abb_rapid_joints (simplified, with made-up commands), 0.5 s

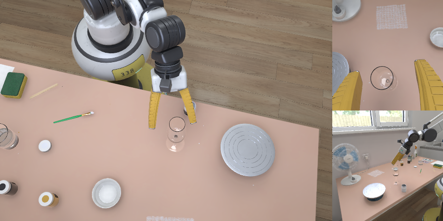R joints -3 -4 123 -18 61 -147, 528 -41 218, 51 -24 -83, -42 -91 0, 92. Torso joints 10. Camera 751 -205 971, -33 21 -92, 54 84 0
MoveAbsJ [-3.2,-3.6,122.8,-17.6,60.6,-147.1], v10, fine, tool0;
g_MoveTo 92.1;
Set_torso [9.6];

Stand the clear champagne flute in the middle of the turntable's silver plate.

MoveAbsJ [-6.8,0.4,132.6,-19.3,61.8,-143.4], v150, fine, tool0;
g_MoveTo 91.9;
